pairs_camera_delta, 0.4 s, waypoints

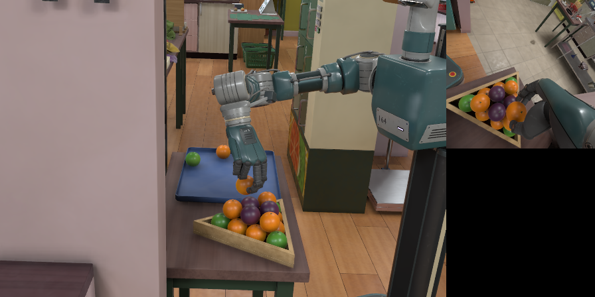R 57 77 1174, -13 83 54, 48 53 -70, 38, tips 15 18 124, 24 71 125, 6 72 125, -10 43 56, -22 42 51. Camera 1419, 3 -93 -37

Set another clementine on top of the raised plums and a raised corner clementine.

position x=+0 y=+22 z=+8 rotation rx=-0.1 ry=-0.1 rz=+0.0 grip=-15 thumb thumb_x=+0 thumb_y=+11 thumb_z=-2 index index_x=-1 index_y=-5 index_z=-1 middle middle_x=+0 middle_y=-5 middle_z=-1 ring ring_x=+0 ring_y=+0 ring_z=+0 little little_x=+1 little_y=-1 little_z=+0
